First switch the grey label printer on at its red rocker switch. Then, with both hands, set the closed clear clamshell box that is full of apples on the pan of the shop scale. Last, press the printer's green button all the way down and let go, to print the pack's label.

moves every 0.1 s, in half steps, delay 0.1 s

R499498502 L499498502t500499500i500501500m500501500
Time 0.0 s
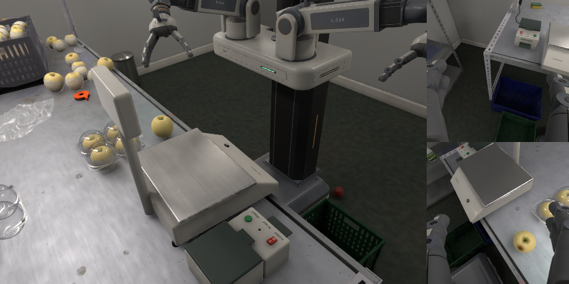C537 R452596494510564424401510495126t500425646i512574647m488574647e463564558 L613595421446549431422501562127t500575645i512426647m488426647e628571481

L489500496499502497500t500491500i500509500m500509500
L471504486501502494500t500488500i500512500m500512500
L449510476501504489500t500489500i500511500m500511500
L432516466502506485500t500495500i500499500m500499500
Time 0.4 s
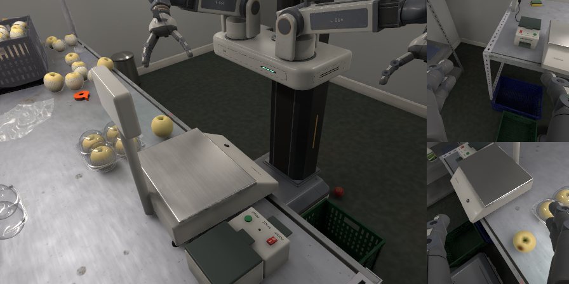C537 R452596494510564424401510495126t500425646i512574647m488574647e463564558 L608597418447551432423504563109t500564646i512438647m488438647e624570478

L417520459504508481500t500492502i500506501m500506501
L407522454505510480500t500502500i500504500m500504500
L400522450503510479500t500500499i500503499m500503499
L398522449503510479500t500500498i500501499m500501499
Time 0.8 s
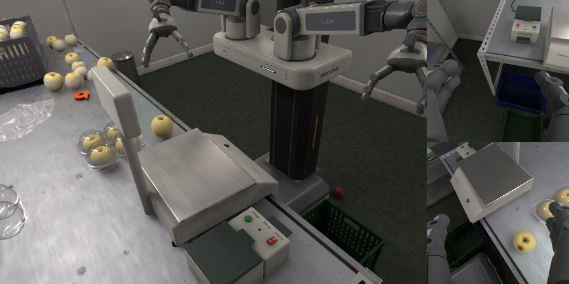C537 R452596494510564424401510495126t500425646i512574647m488574647e463564558 L590602408450560437428512568104t500562646i512441647m488441647e608570469

L400522450504510477500t500490501i500507501m500507501
L400524450504510477500t500476501i500519501m500519501
L400524450504510477500t500497500i500504500m500504500
L400524450503510479500t500508499i500494499m500494499
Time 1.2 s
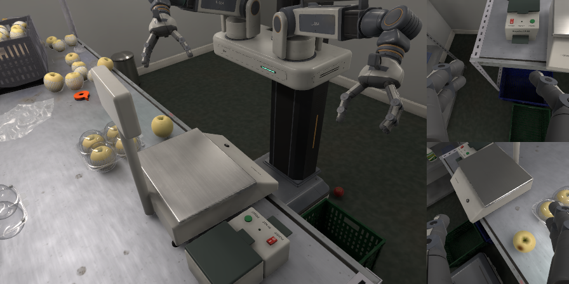C537 R452596494510564424401510495126t500425646i512574647m488574647e463564558 L570607398457570443436521574076t500546647i512453648m488453648e590570457

L400522450501510478500
L400522450501510478500t500507499
L400522450503510479500
L400524450503510479500
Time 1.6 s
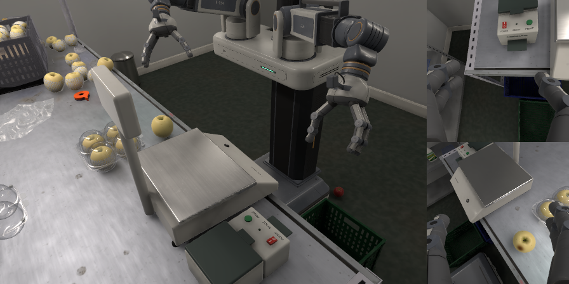C537 R452596494510564424401510495126t500425646i512574647m488574647e463564558 L550613387464577447445529579100t500559646i512443647m488443647e571570444

L400524450503508479500
L400524450504508477500
L407520454503508479500
L418518458503508483500
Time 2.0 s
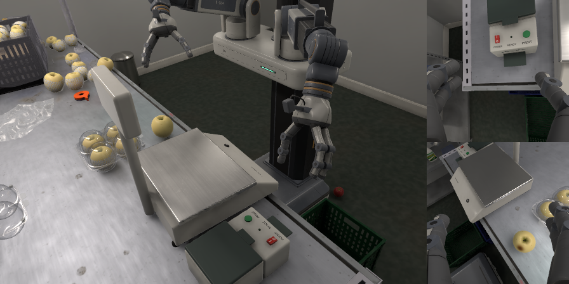C537 R452596494510564424401510495126t500425646i512574647m488574647e463564558 L530618376474583451455534583100t500559646i512442647m488442647e550571431

L437514469501508487500
L453510478501506489500
L472504489
hold
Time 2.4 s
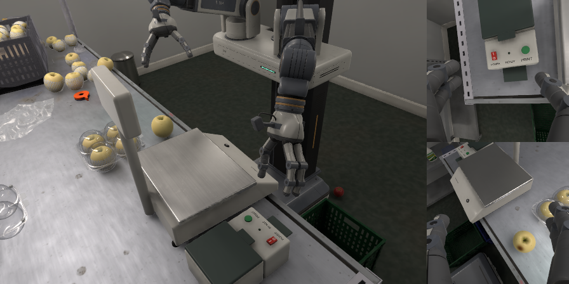C537 R452596494510564424401510495126t500425646i512574647m488574647e463564558 L519621371478586453461536585100t500559646i512442647m488442647e538572424

hold
L502496501500500500500
hold
L501498498500498500500
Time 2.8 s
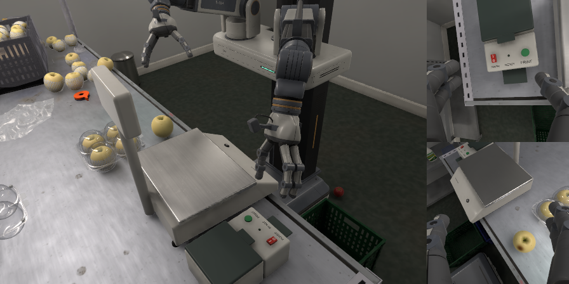C537 R452596494510564424401510495126t500425646i512574647m488574647e463564558 L519621371478586453461536585100t500559646i512442647m488442647e538572424

L506504490499492502500
L510510474501486503500
L514518455500478504500
L517524443501472505500
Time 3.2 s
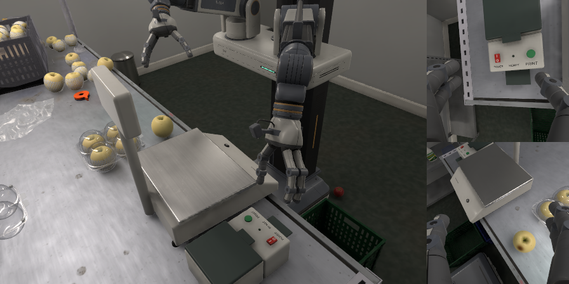C537 R452596494510564424401510495126t500425646i512574647m488574647e463564558 L521624365481586452453535581100t500559646i512442647m488442647e538574420

L519528439501468505500
L519526439500468507500
L518526441499468506500
L517526443499470506500
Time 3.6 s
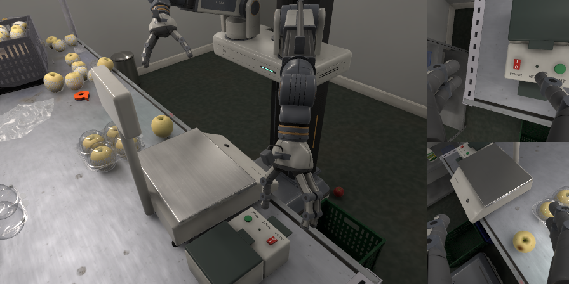C537 R452596494510564424401510495126t500425646i512574647m488574647e463564558 L525630353488585449435532569100t500559646i512442647m488442647e537579409

L513530452500476504500
L510532467501484503500
L505530482499490502500
L503526495
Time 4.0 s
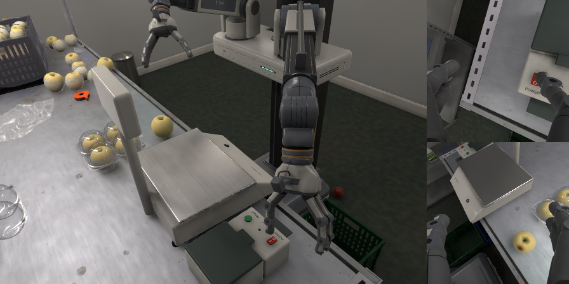C537 R452596494510564424401510495126t500425646i512574647m488574647e463564558 L527637345493585448425530559100t500559646i512442647m488442647e536585402

L502524501
L501520503
L501520503
L501522503
